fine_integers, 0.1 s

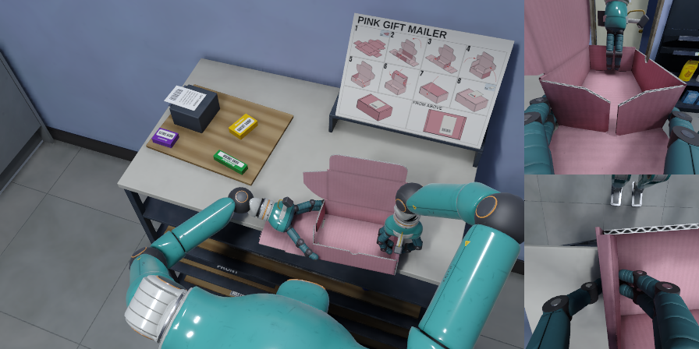R 461 -147 878, 0 2 -100, -8 100 2, 14, tips 0 -14 143, 12 17 145, -12 17 145. L 449 54 877, 7 -96 -27, -100 -7 0, 126, tips 0 82 142, 12 -81 142, -12 -80 143. Base. Camera -259 -159 2129, 53 28 -80, 37 -93 -8
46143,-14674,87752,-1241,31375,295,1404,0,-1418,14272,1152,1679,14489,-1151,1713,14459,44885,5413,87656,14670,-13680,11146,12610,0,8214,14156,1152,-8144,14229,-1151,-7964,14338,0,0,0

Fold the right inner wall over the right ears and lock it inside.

46156,-14795,87832,-1257,31379,408,0,0,-806,14067,1151,1093,14366,-1152,1125,14358,44865,5411,87634,14657,-13691,11124,12610,0,7929,14271,1151,-8133,14227,-1151,-7664,14488,2,-12,-2
